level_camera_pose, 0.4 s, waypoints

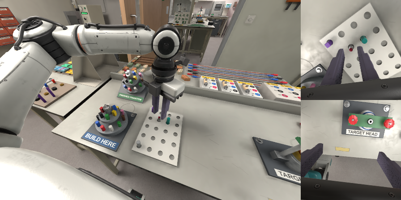R 399 178 48, 0 100 0, 93 0 -36, 128. L 37 319 263, 0 100 0, 70 0 -71, 31. Base. Head 21 43. Camera 381, 0 68 73, 100 0 0
R600545262500600500593500464128 L509580316500600500570500429031 B500500500 E500500

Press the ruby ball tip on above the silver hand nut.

L509584316500600500570500429031
